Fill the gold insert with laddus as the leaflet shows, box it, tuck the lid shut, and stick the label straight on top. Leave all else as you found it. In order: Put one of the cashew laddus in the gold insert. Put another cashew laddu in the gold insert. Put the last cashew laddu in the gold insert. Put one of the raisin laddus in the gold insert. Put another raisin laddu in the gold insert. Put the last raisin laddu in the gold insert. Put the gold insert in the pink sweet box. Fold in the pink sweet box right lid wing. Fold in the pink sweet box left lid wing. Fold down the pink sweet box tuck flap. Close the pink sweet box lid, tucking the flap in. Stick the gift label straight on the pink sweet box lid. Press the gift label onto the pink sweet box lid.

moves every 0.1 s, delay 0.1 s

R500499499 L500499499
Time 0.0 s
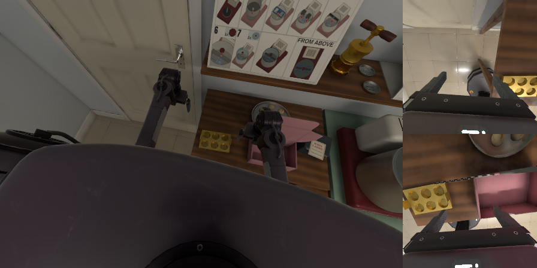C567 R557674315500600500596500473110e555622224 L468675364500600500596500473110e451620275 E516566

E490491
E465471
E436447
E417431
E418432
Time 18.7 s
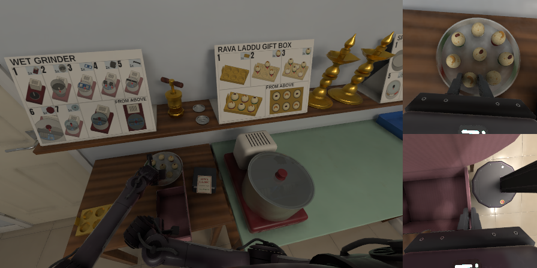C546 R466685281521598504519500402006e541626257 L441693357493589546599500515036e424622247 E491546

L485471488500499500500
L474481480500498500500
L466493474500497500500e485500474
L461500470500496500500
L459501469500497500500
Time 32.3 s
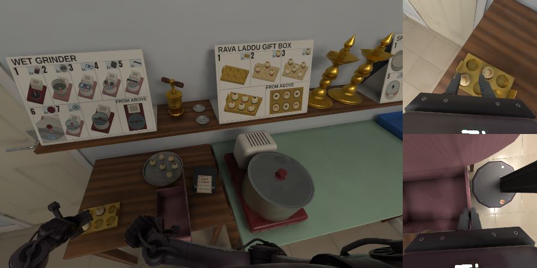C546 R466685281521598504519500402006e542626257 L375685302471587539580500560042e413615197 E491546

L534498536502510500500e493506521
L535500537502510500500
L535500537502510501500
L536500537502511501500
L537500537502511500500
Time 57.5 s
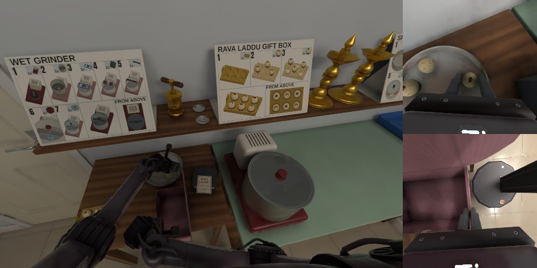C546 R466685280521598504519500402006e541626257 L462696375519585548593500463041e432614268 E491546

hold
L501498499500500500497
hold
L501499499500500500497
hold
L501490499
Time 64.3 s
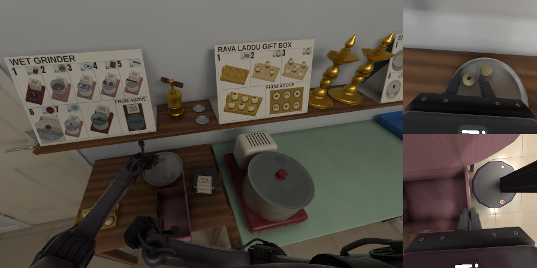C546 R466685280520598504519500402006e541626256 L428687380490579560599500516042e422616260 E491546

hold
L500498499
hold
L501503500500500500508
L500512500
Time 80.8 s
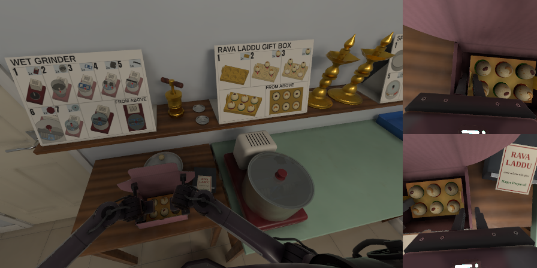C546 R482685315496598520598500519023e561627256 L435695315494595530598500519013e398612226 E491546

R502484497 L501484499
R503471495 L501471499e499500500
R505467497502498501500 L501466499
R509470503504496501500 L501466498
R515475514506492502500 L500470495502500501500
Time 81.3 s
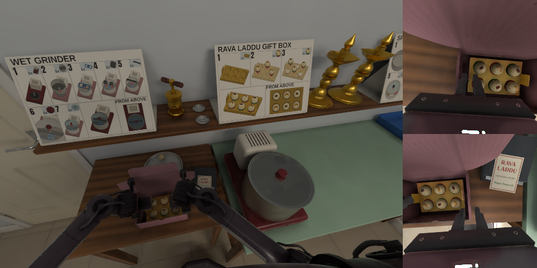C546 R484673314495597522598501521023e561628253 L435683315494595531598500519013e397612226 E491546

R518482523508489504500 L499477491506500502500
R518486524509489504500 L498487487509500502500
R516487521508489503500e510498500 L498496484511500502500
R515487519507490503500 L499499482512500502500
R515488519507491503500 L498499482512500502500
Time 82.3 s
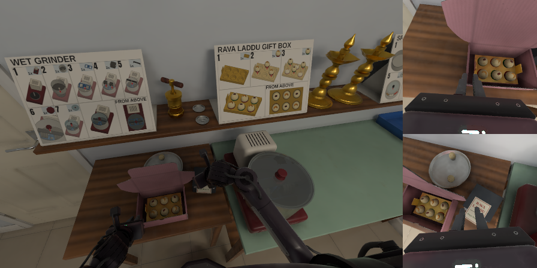C546 R499658338471586542582501557023e570627249 L432675298488577563598500519013e380591214 E491546

R495505530
R496504517
hold
hold
hold
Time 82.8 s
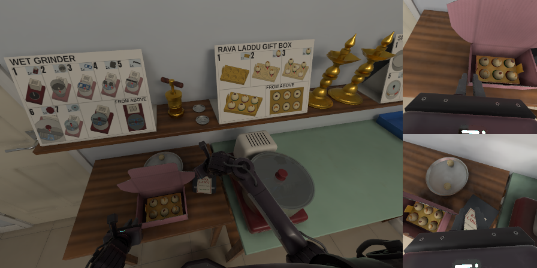C546 R498660348469585543581500559023e568626257 L432675297488574566598500519013e380591212 E491546

hold
hold
R501500500 L500500501
R502500500 L501500501
R502500499
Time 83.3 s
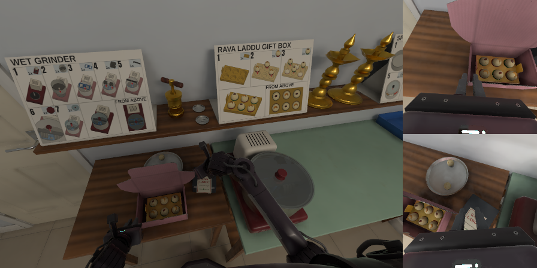C546 R498660348469585543581500559023e568626257 L432675297487574566598500519013e380591213 E491546

hold
hold
L501499499500500500512
hold
hold
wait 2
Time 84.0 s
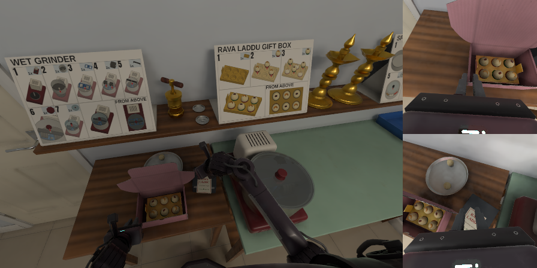C546 R498660348469585543581500559023e569626257 L432675297488574566598500519013e380591213 E491546

hold
L501500499
L500506504
L498514511
L497517514
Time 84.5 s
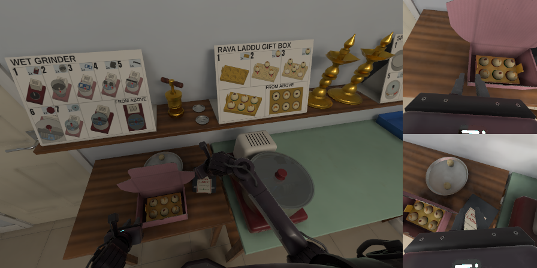C546 R498660348469585543581500559023e569626257 L432676298488574566598500519025e381592213 E491546

L498516513
L499514511
L499512509
L500507505
hold
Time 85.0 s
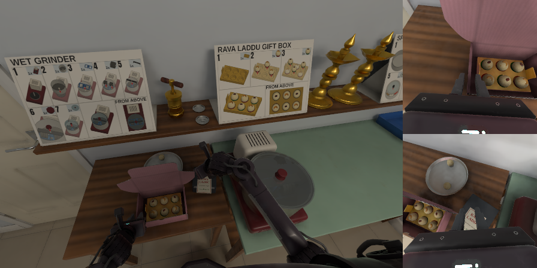C546 R498660348469585543581500559023e569626257 L430685305488574566598500519025e384598215 E491546

hold
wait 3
L500499499
hold
hold
R501499499500500501478 L501500499500500500475
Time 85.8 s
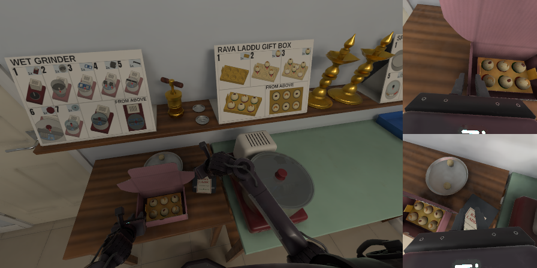C546 R498660348469585543581500559023e569626257 L430685306488574566598500519025e384598215 E491546

hold
L501499499
hold
hold
hold
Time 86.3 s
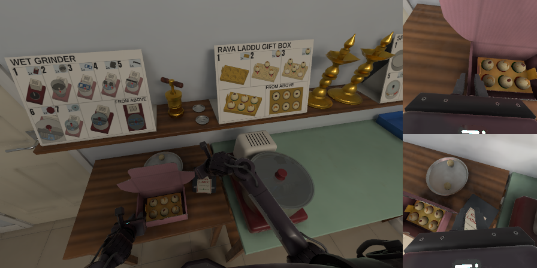C546 R498660348468585543581500559014e568626256 L430685306488574566598500519014e384598215 E491546

hold
hold
R500500499
R494501497
R488503494
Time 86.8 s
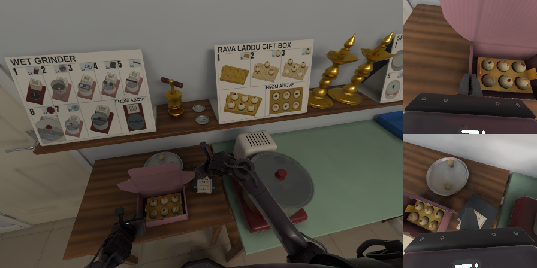C546 R498660347468585543581500559000e568626256 L430685306488574566598500519006e384598215 E491546

R488503488
R493501481
R496500476
R495500474
R491500474500500500500
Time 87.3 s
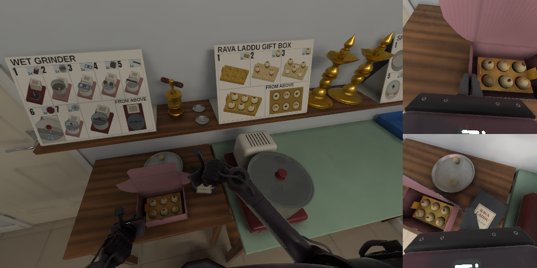C546 R493661339469585543581500559000e572626254 L429685305487574565598500520006e384598215 E491546

R487500476
R483500480
R480500483501501501500
R477499488502503502500
R476499493503506502500
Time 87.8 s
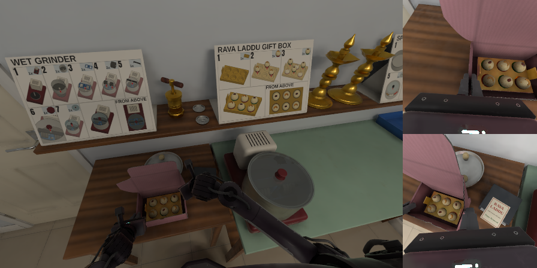C546 R484661328469584544582500558000e577624256 L430685306487574565598500520006e385598216 E491546

R475499497505508503500
R476500501506510504500
R478501506506510504500
R480502510506509504500
R482502514505508503500e479491527
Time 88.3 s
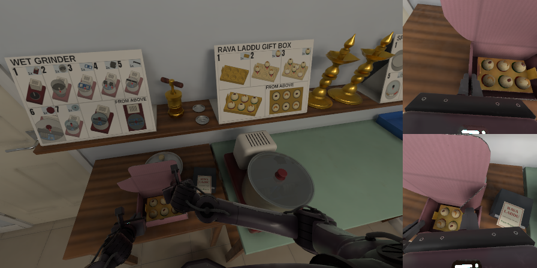C546 R470662329473578557590500543000e574618276 L430685306487574566598500519006e385598215 E491546

R484503518504507502500e477494519
R487504520504505501500
R489506520503504501500
R494503514502502501500
hold
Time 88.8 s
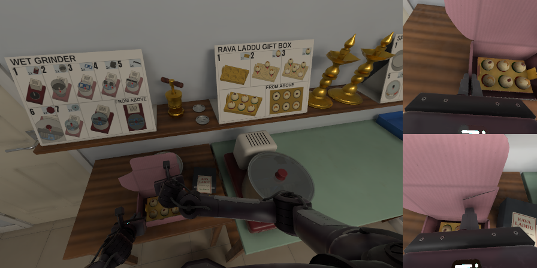C546 R463664340478572565595500532000e563615285 L430685306488574566598500519006e385598215 E491546

hold
R501500499
hold
R503499493500500501525 L501499499500501500516
R509496479
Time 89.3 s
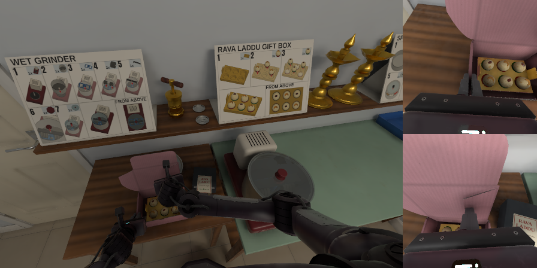C546 R462664340478572566595500532000e562615285 L430685306487574566598500519006e385598215 E491546

R513494467
R515494463
R517498463500501500500
R521506464500503499500
R525514466499505499500 L501495496
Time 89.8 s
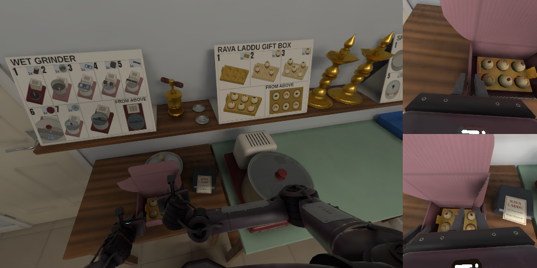C546 R470663322478572566595501531025e568611289 L430685305488575566598500518022e384598216 E491546

R528522470498507499500 L503482486
R527527475498508499500 L502471482500501500500
R521528485499507500500 L493468492498505500500
R513526497499504500500 L482471507497509501500
R505523507499502499500 L473474521496513501500
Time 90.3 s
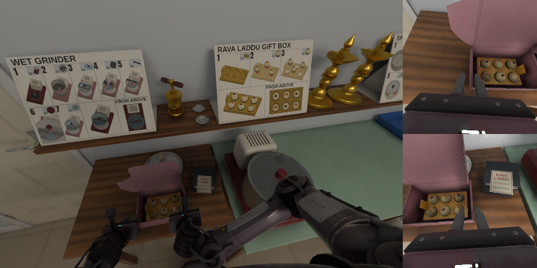C546 R482676310486574566598500520025e567607295 L428673301491576565599500513022e378588214 E491546

R500519512e505510487 L469477529494515500500
R499516512 L466478529493515500500
R500511509 L465478529493515500500
R501505502 L466479529493515500500
L472483531494512500500
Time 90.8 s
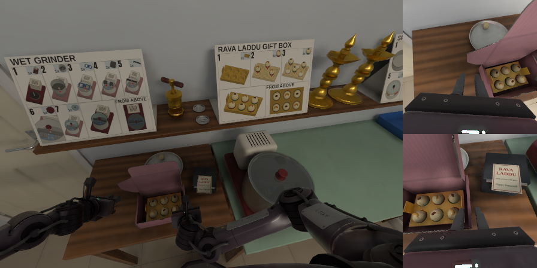C546 R483686315488574566598499519025e569612287 L410661317508582556599501485022e371567219 E491546

L483495535497507500500
L494503533499503500500e508532522
L500503518
hold
hold
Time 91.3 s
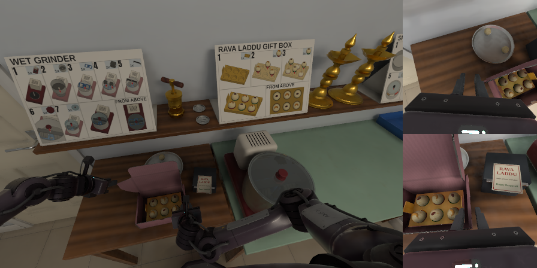C546 R483686315488574566598500519025e570612287 L403660331513585551597500475022e373576226 E491546

hold
R500499499
hold
R500499500
R500499500
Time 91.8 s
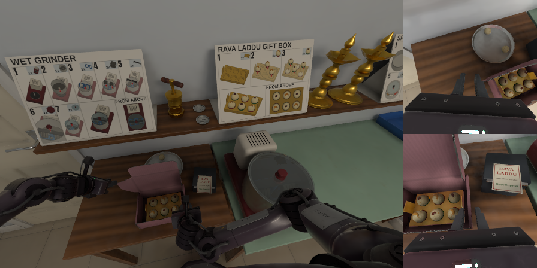C546 R482686315488574566598500519025e570612287 L403660331513585552597500476022e373576227 E491546

L501499499
hold
hold
R501499499500500500475 L501499499500500500478
hold
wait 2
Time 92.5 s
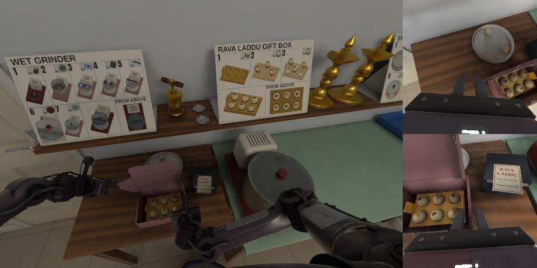C546 R482685316488574566598500519020e569612287 L403660331513585552597500476022e373576227 E491546

hold
hold
hold
L508501498
L517503497
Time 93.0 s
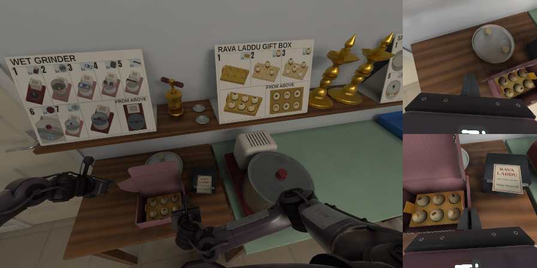C546 R482685316488574566598500519006e570612287 L403660331513585552597500476000e373576227 E491546

L520502490
L518500481
L516498477
L519499476
L523499480
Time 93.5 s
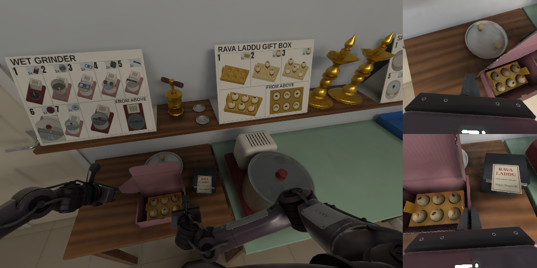C546 R483685316489574566598499518006e569612288 L412661323513585552597500476000e372574224 E491546

L526499484
L528499490501499500500
L529499497502497500500
L529499502504494499500
R500499499500499501500 L528499506506491499500
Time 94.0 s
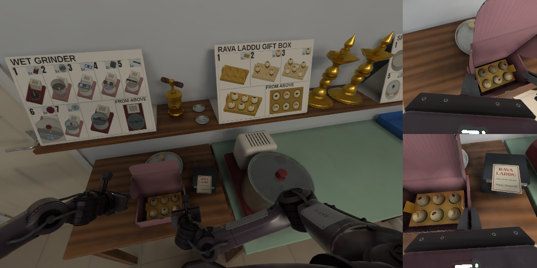C546 R482685316489574566598499518006e569612287 L426660318511583554598500479000e372576223 E491546

L525501511508489499500
L523502516509489499500
L518503520507490499500
L513504524506491500500
L508506527505493500500
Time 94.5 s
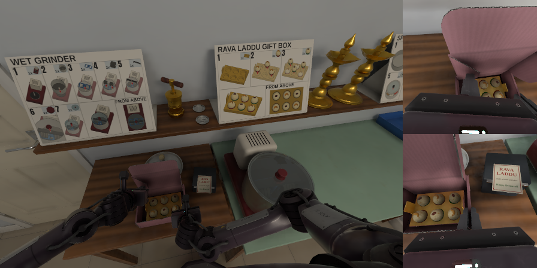C546 R482685316488575566598500519006e569613287 L438662327501575566600500499000e379592225 E491546

R500499499 L505507527504496500500
L502504518503498500500
hold
hold
hold
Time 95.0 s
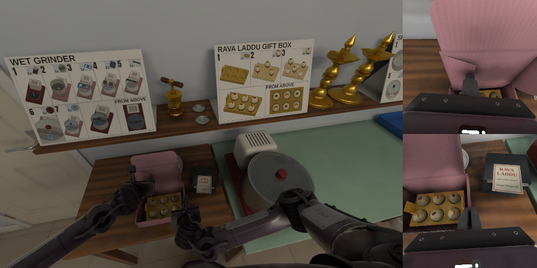C546 R482685316488575566598500518006e569613287 L439664336497572569600500505000e386600230 E491546

hold
L501497482500500501526e493491495
L501494464e486482486
L501491457e485479482
L502489460500501500500e487479484
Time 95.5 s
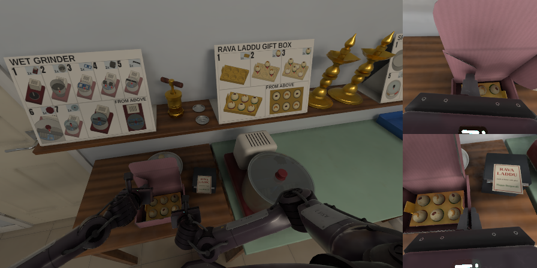C546 R482685315488574566598500518006e569612287 L439663325497572569600500505000e382596227 E491546

L502485471500509504500e486475490
L502481483500518509500e485470495
L502476492500523511500e486467499
L502473497500525512500e487466501
L502473499500527512500
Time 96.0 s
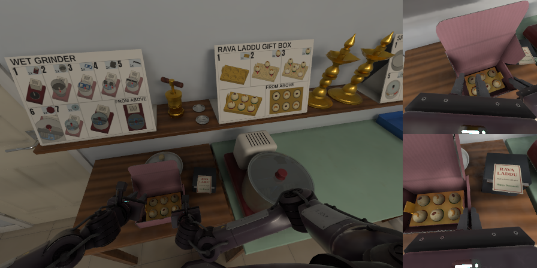C546 R482685316487574566598500519006e569613287 L440652315507572569596513477026e374580222 E491546

L502472499500527512500
L502473499500526512500
L502474501500526512500
L502477503500526513500
L501479507499526513500
